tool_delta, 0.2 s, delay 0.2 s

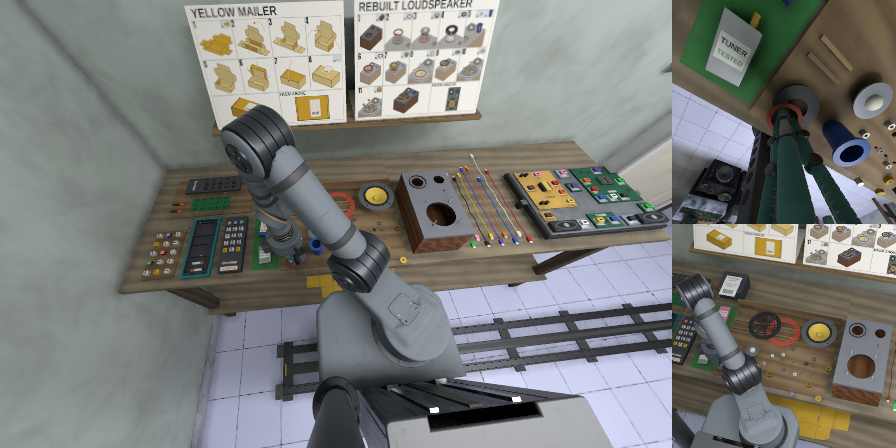R -156 766 322, 0 100 0, 6 0 100, 16. Base. Camera 1613, 0 85 53, 100 0 0

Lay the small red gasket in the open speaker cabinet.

R501501502500500500504 B500500500
